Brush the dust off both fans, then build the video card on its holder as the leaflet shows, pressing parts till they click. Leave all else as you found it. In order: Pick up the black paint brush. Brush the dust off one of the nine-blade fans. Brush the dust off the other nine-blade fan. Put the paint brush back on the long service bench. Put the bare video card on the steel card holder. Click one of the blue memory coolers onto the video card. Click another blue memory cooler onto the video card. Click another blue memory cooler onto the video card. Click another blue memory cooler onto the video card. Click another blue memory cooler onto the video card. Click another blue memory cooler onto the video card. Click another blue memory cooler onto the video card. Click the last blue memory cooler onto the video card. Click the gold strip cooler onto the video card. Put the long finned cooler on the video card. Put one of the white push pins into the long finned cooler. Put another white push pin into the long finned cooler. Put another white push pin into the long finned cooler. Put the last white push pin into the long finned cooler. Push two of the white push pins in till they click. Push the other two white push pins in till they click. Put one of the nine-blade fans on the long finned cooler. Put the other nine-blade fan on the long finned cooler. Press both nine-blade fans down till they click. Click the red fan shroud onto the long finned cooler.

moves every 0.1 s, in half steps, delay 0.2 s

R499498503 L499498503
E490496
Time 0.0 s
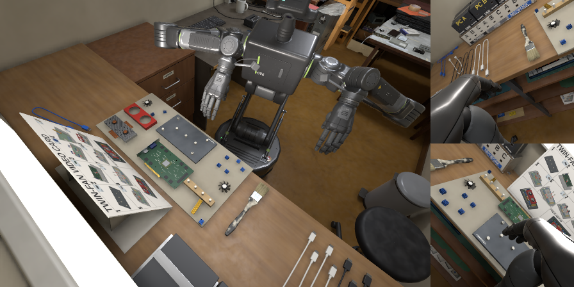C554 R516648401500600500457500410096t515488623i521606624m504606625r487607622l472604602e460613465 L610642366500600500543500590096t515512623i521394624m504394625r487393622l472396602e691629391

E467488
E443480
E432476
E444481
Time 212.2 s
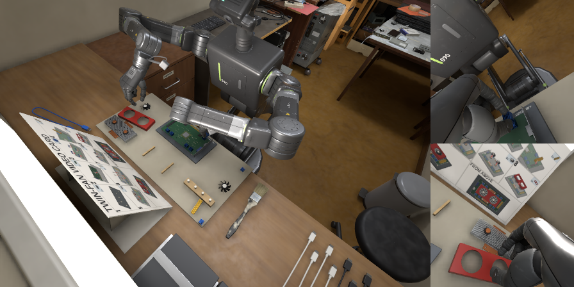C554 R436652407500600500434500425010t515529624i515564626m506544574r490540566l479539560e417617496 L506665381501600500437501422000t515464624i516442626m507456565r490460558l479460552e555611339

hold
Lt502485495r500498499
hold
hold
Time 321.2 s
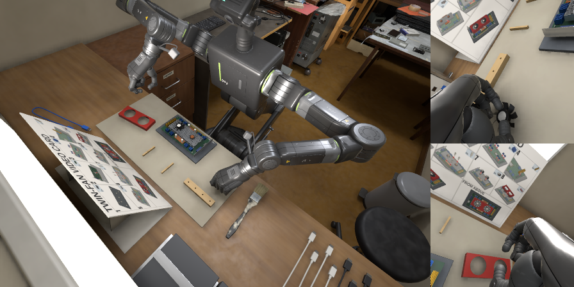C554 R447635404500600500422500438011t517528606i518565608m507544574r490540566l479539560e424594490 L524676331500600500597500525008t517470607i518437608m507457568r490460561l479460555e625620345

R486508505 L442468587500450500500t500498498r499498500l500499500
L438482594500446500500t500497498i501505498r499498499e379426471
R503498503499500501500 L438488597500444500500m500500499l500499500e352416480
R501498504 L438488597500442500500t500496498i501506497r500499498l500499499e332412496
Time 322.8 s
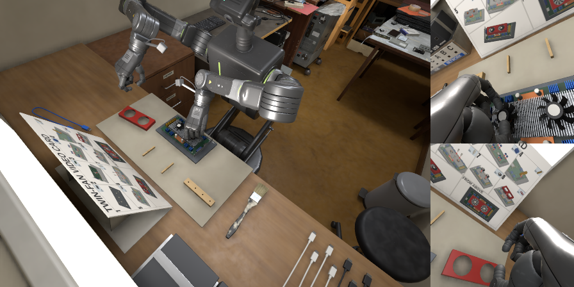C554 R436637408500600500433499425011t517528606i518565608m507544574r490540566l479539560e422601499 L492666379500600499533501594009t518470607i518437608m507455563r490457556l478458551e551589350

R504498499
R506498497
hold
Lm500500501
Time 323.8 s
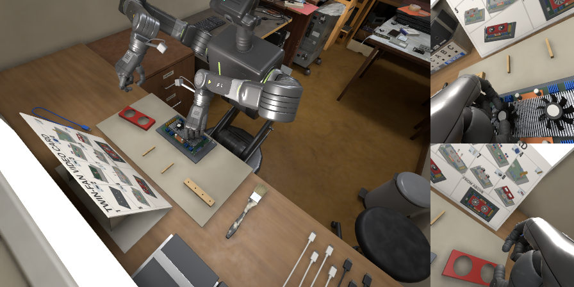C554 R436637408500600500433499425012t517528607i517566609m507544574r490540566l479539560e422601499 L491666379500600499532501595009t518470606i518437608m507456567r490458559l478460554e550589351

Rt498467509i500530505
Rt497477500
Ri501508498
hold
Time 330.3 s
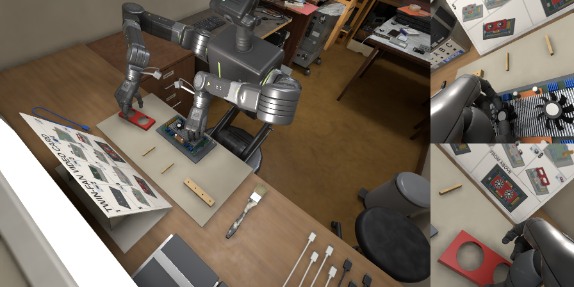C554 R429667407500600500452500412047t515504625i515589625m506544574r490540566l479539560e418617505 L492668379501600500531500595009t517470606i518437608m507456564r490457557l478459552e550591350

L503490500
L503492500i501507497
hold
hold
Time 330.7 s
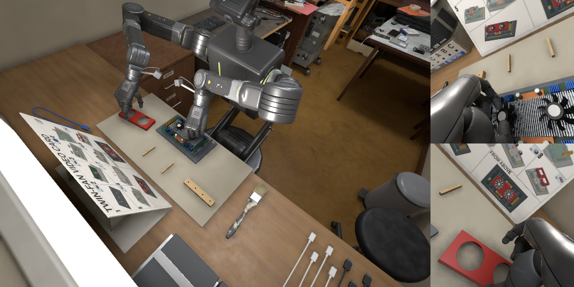C554 R429667407500600500452500412047t515504625i515589625m506544574r490540566l479539560e418617505 L492666379501600500531500595009t517470607i518437608m507455563r490457556l478458551e550590350

hold
L499502501500500503500e497494506
L497504503e494496505
L499504501e496500501
L504504499e497508497
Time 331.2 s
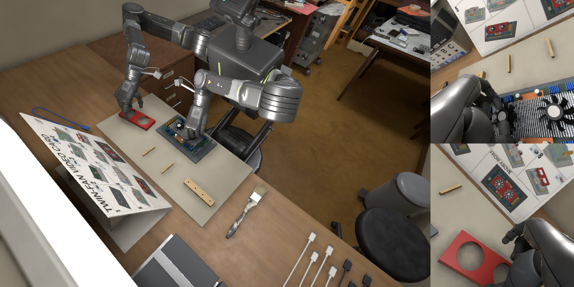C554 R429667407500600500452500412047t515505625i515589625m506544574r490540566l479539560e418617505 L491666379500600500531500595009t517470607i518437608m507455563r490457556l478458551e551589350

L506504497e502504496
L506504497
L503504497
L503504500
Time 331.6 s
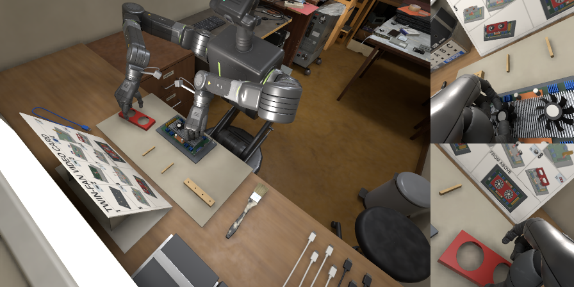C554 R429667407500600500452500412047t515504625i515589625m506544574r490540566l479539560e418617505 L491668379500600500531500595009t517470607i518437608m507455563r490457556l478458551e550590350

L501506501
L503506500
Lt500497498i501505498
hold
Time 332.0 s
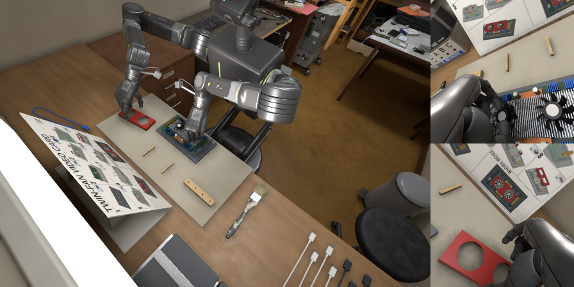C554 R429667407500600500452500412047t515504625i515589625m506544574r490540566l479539560e419617505 L491669379500600500531500595009t517470606i518437608m507455563r490457556l478458551e550590350

Lt500496498i501506498
Li501507497
Lt500495498
hold
L503500500
L503494500
L503490500
L503486500t500496497i501506497
L503486500t501498498i501504498
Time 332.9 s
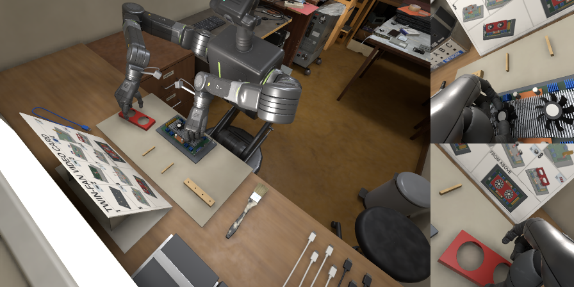C554 R429667407500600500452500412047t515504625i515589625m506544574r490540566l479539560e418617505 L491668379500600500531500595009t517470607i518437608m507455563r490457556l478458551e550590350

L503488500m500501502r500500501l501501501
Lt500499499m500501503r500501502l501501502
Lm500501503r500501503
L500496500l500501502
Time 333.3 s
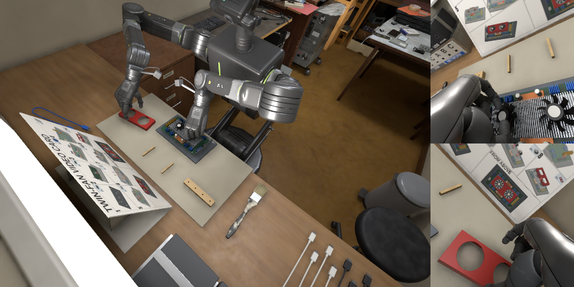C554 R429667407500600500452500412047t515504625i515589625m506544574r490540566l479539560e419617505 L492667379500600500531500595009t517470606i518437608m507455563r490457556l478458551e551589350

hold
L503498500
hold
L501502504
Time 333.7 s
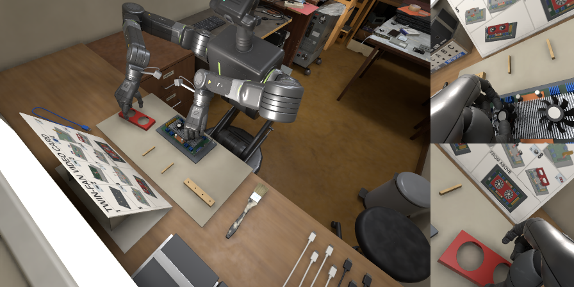C554 R429667407500600500452500412047t515504625i515589625m506544574r490540566l479539560e418617505 L491666379500600500531500595009t517470607i518437608m507456566r490458559l478459553e551589350

L501504507
L501504504500502500500
L503504500
L504504499
L506504497
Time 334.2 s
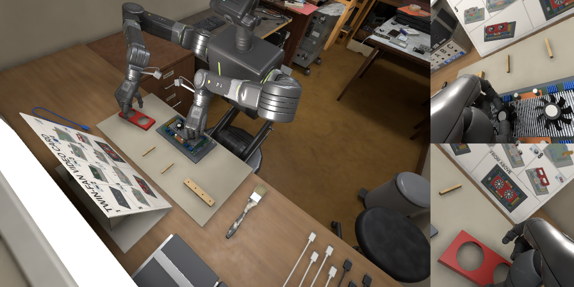C554 R429667407500600500452500412047t515504625i515589625m506544574r490540566l479539560e418617505 L491667380500600500532500595009t517470607i518437608m507456566r490458559l478460554e550589351

L504504499
L503504500
L501506501
L501506501t499498498m500500501
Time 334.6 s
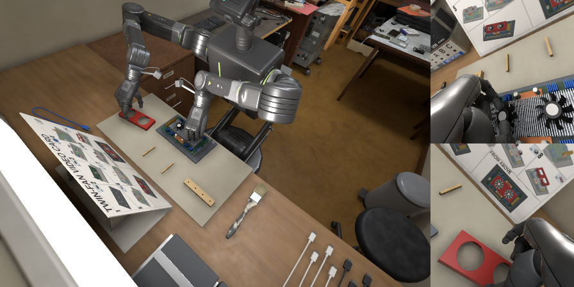C554 R429667407500600500452500412047t515504625i515589625m506544574r490540566l479539560e419617505 L491668379500600500532500595009t517470607i518437608m507456566r490458559l478460554e550590350

L501506501t500497498
Li501506498m500500499r500500499l501499499
Lm500500498r500499498
Lt501496499m500500497l500499498
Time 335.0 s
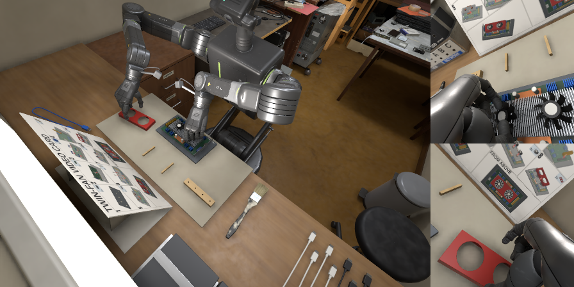C554 R429667407500600500452500412047t515504625i515589625m506544574r490540566l479539560e418617505 L491669379500600500532500595008t517470606i518436608m507456566r490458559l478460554e550590350

Lt501496498i501507497m500499498r500499498
Lm500499498
L503498500r500500498l500500499
L503492500
L503488500
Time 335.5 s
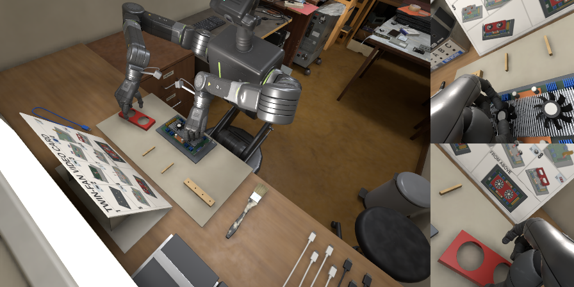C554 R429667407500600500452500412047t515504625i515589625m506544574r490540566l479539560e418617505 L491669379500600500532500595009t517470606i518436608m507455563r490457557l478459552e550591350

L503486503t501497500i501506498
L503486503t500498500r500499500
L503488500t500497500i500503500
L501492499t499502502i499499502m500502511r500503510l501502509
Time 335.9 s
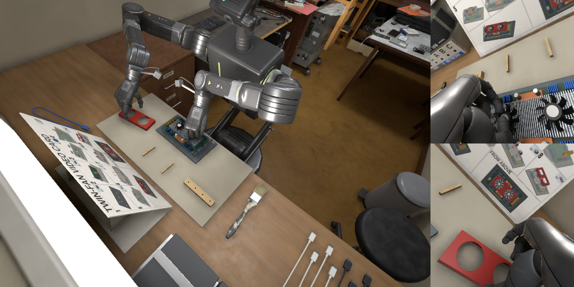C554 R429667407500600500452500412047t515504625i515589625m506544574r490540566l479539560e418617505 L491667379500600500532500595001t518465604i519443606m507455563r490457556l478459551e550590350

Lt500498502i500502502r500503510
Lt500498502i500503502
hold
Lt499496500i500503500
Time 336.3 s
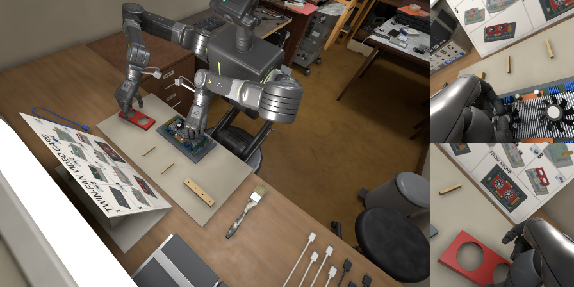C554 R429667407500600500452500412047t515504625i515589625m506544574r490540566l479539560e418617505 L491666379500600500532500595000t518464606i519445607m507457572r490460565l479461559e551589350

L503496500t500505500i499492500
L503490500t500510502i499487500
L503484500t500511502
L503478500t500506501i499493500
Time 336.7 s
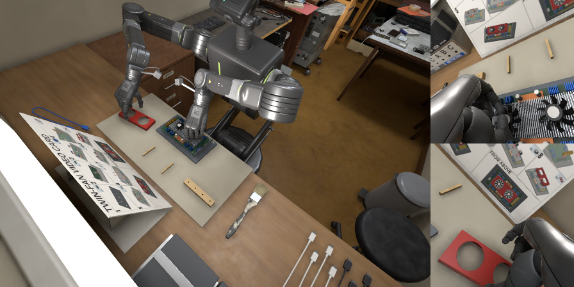C554 R429667407500600500452500412047t515504625i515589625m506544574r490540566l479539560e418617505 L491666379500600500532500595000t517461606i519447608m507457574r490460566l479461560e551589350

L503474500t500502499
L503474500
L503476500
L503478500
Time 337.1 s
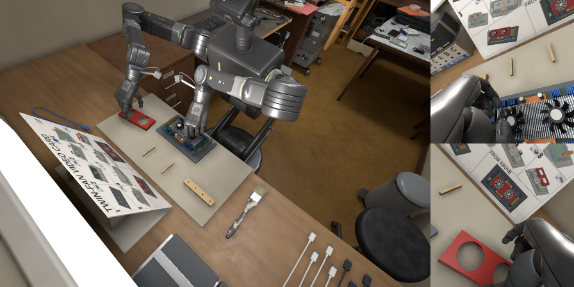C554 R429667407500600500452500412047t515504625i515589625m506544574r490540566l479539560e418617505 L491661379500600500532500595011t518471607i517434608m507457574r490460566l479461560e552588351

L503484500
hold
hold
hold
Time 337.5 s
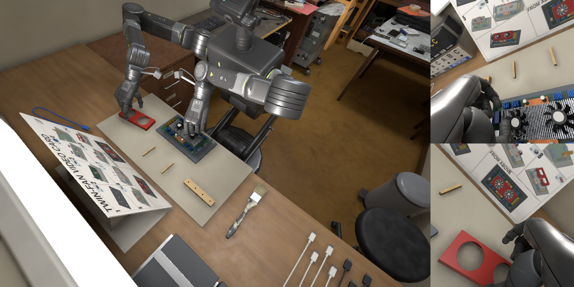C554 R429667407500600500452500412047t515504625i515589625m506544574r490540566l479539560e418617505 L491658379500600500532500595011t518471607i517434608m507457574r490460566l479461560e554586351

L501482501500506500500t499505500i499496500
L500468503500516500500t499511501i499490499
L498468504500536500500t498515504i498485504
L497480506500556500500t497516511i498484511e547510477
L496492507501570501500t498511510e555522471
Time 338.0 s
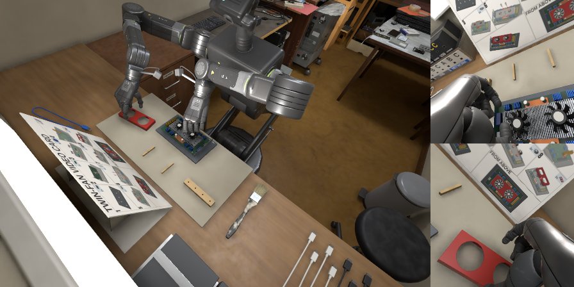C554 R428667407500600500452500412047t515504625i515589625m506544574r490540566l479539560e418617505 L491656379500600500535500594014t517474607i517432608m507457574r490460566l479461560e556585351

L494500508501574501500
L494502508500574500500t498502502
L493504510500576500500t499500500
L493504510501576501500t501500500e548546469
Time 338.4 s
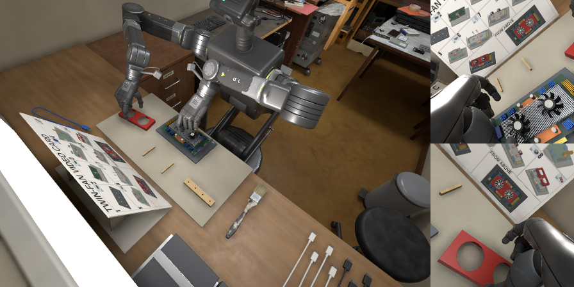C554 R429667407500600500452500412047t515504625i515589625m506544574r490540566l479539560e418617505 L490653381500600500573500569041t515492618i515414619m507457574r490460566l479461560e566589345

L494504508501576501500e542544474
L494502508500576503500e533546477
L494504508501576501500e519544482
L493506507501576501500
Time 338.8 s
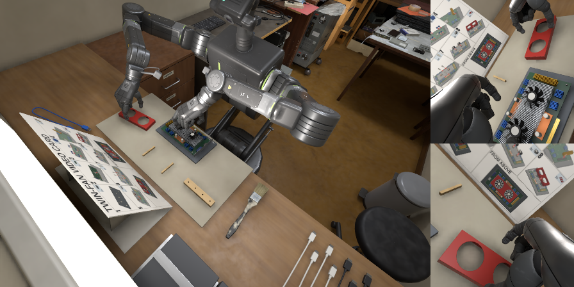C554 R429667407500600500452500412047t515504625i515589625m506544574r490540566l479539560e418617505 L488654383501600500597499522041t515492618i515414619m507457574r490460566l479461560e574598339

L491504508501576501500
L493508510500574500500
L494514508499570501500
L496522507499554501500
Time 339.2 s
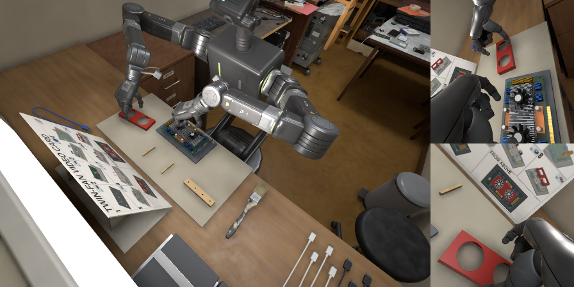C554 R429667407500600500452500412047t515504625i515589625m506544574r490540566l479539560e418617505 L486655384500600500596500470041t515492618i515414619m507457574r490460566l479461560e576607336

L498526504501536501500
L500518503500518500500
L503508500500506500500
hold
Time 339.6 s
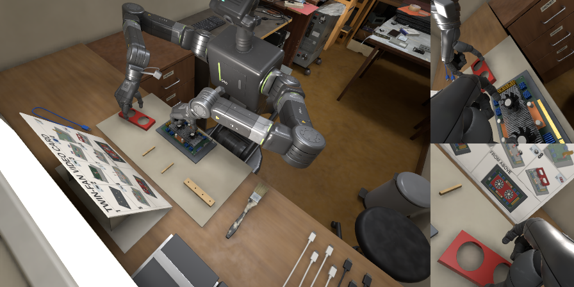C554 R429667407500600500452500412047t515504625i515589625m506544574r490540566l479539560e418617505 L485659386500600500578500437041t515492618i515414619m507457574r490460566l479461560e571616334

hold
hold
L500506503501500501500
L501512504504500504500e504508499
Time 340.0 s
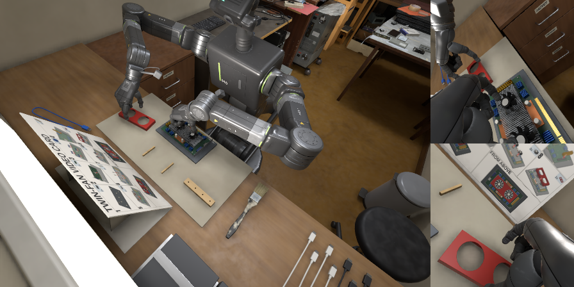C554 R429667407500600500452500412047t515504625i515589625m506544574r490540566l479539560e418617505 L485661386500600500576500435041t515492618i515414619m507457574r490460566l479461560e571617334

L501516504e504506499
L501512501
L501510501
L501506501
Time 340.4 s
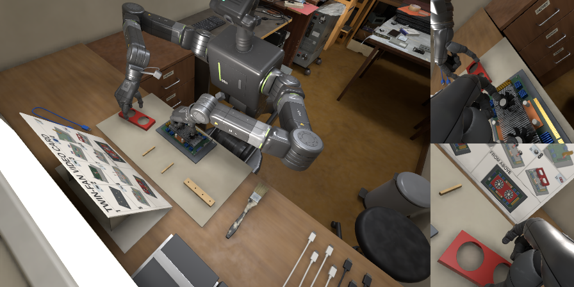C554 R429667407500600500452500412047t515504625i515589625m506544574r490540566l479539560e419617505 L484663386498600502576502435041t515492618i515414619m507457574r490460566l479461560e572618334

L503504500
L503504497
hold
L503504494
hold
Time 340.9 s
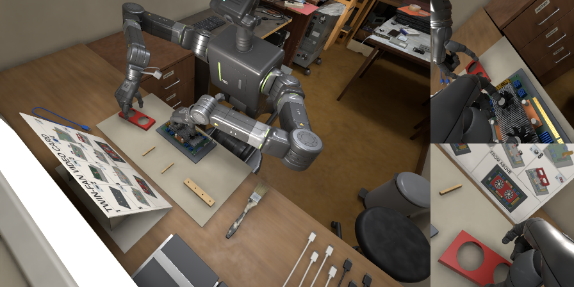C554 R429667407500600500452500412047t515504625i515589625m506544574r490540566l479539560e418617505 L484664386498600502576502435041t515492618i515414619m507457574r490460566l479461560e572618334

hold
L503502497t499502500
L503500497500502500500
L503492500499502499500t499502500
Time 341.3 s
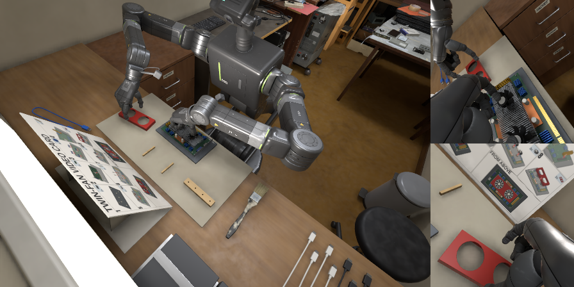C554 R429667407500600500452500412047t515504625i515589625m506544574r490540566l479539560e418617505 L484664386498600502576502435040t516491618i515414619m507457574r490460566l479461560e572618334

L503482503497500497500
L503484503t500499500
Lt500499500
hold
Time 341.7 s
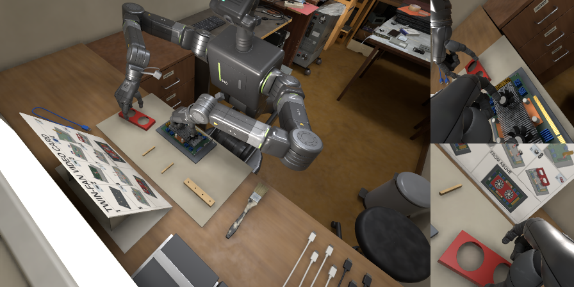C554 R429667407500600500452500412047t515504625i515589625m506544574r490540566l479539560e418617505 L485663385500600500576500434042t515493618i515414619m507457574r490460566l479461560e571617334

hold
L503504500
L503512500499500501500
L503516500
L503514500
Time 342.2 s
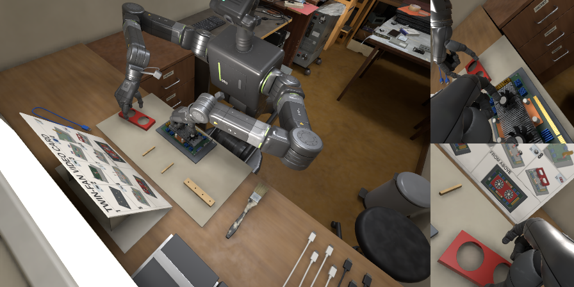C554 R429667407500600500452500412047t515504625i515589625m506544574r490540566l479539560e418617505 L485663385500600500576500435041t515492618i515414619m507457574r490460566l479461560e571617334

L503512500499500499500
L503512500
L503518500t500501500
L503524500
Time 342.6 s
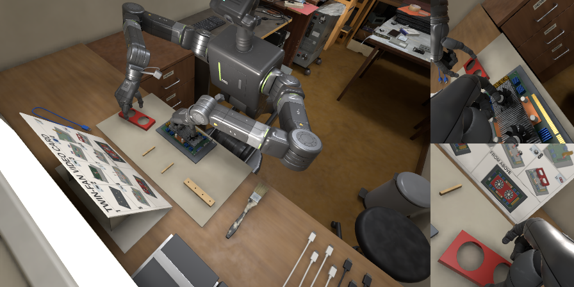C554 R429667407500600500452500412047t515504625i515589625m506544574r490540566l479539560e418617505 L485665385500600499576500434041t515492618i515414619m507457574r490460566l479461560e571618334

L504530499503500500500
L506534497504500502500
L506536497t501500501
hold
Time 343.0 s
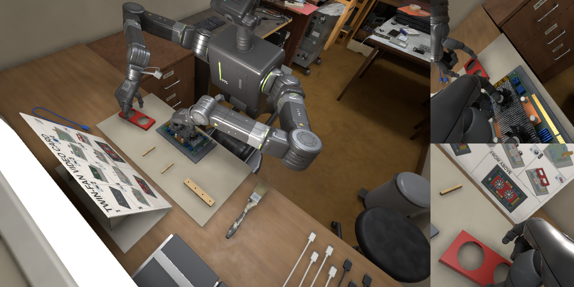C554 R429667407500600500452499412047t515504625i515589625m506544574r490540566l479539560e418617505 L484665385499600499576501435042t514493617i515415618m507457574r490460566l479461560e571619334

L503534500497502494500
L501534499496502490500t502501502
L501534499496500490500
L504534499i501500502
